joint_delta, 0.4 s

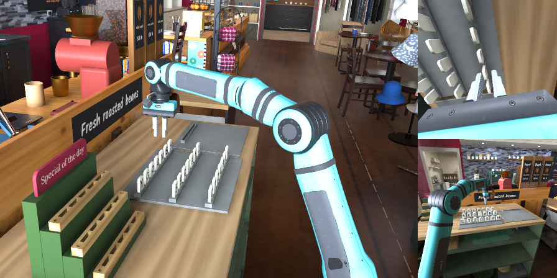R joints 7 22 68 0 91 59, 868 -100 117, -1 0 -100, 91 41 -1, 20. Base. Camera -20 912 624, 52 -77 -36, -82 -57 5

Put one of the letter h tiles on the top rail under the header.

R550531485497482451500 B500500500
